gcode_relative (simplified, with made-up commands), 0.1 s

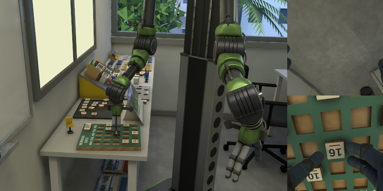R 361 -145 54, 0 -1 -100, 66 75 0, 33, tips 0 -26 145, 12 25 147, -12 25 146. L 442 594 234, 0 0 -100, -100 0 0, 126, tips 0 75 145, 12 -74 147, -12 -74 147. Base. Camera 1198 956 720, -64 -69 -33, -74 67 3

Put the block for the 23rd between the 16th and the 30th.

T1 G91 G1 X-2.4 Y-11.6 Z5.1 A0.0 B0.0 C0.0 S37.0
